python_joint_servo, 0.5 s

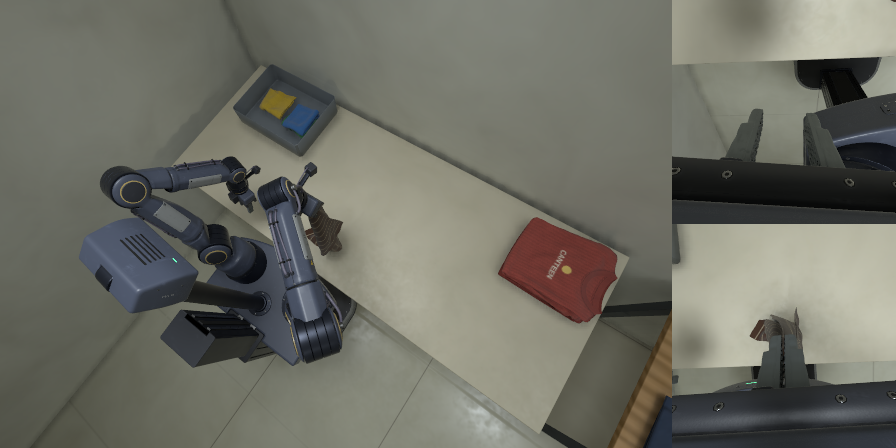R joints -63 2 -13 98 -27 82 51, 337 -64 499, 34 0 -94, 0 -100 0, 2. L joints -29 3 -31 132 -24 62 5, 241 257 252, -26 4 -97, -16 -99 0, 40. Torso joints 589. Base. Camera 151 -401 1341, 19 27 -94, 56 -82 -13
right.servo_j([-1.102, 0.036, -0.219, 1.719, -0.479, 1.438, 0.894])
right.gripper.move(0.002)
left.servo_j([-0.499, 0.057, -0.543, 2.308, -0.412, 1.080, 0.085])
left.gripper.move(0.040)
torso.move(0.589)
base.move(0.000, 0.000, 0.000)

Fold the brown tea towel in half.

right.servo_j([-1.086, 0.026, -0.221, 1.681, -0.472, 1.419, 0.734])
right.gripper.move(0.001)
left.servo_j([-0.438, 0.095, -0.584, 2.234, -0.315, 1.062, 0.072])
left.gripper.move(0.066)
